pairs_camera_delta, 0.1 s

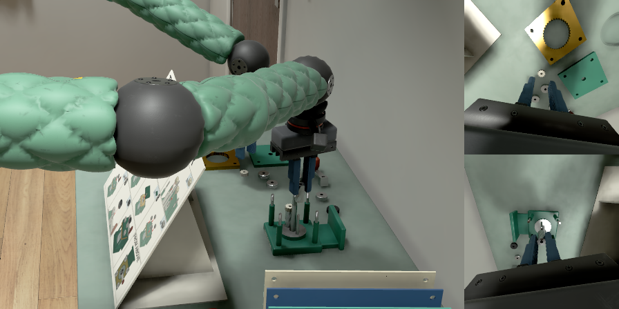R 126 58 1429, -2 89 47, -91 18 -38, 16. L 30 -10 1701, -2 88 47, 65 -34 68, 28. Camera 845, 2 -89 -46

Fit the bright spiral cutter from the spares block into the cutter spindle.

R: position x=+0 y=+4 z=+2 rotation rx=+0.0 ry=+0.0 rz=-0.1 grip=-7 | L: position x=+0 y=+0 z=+0
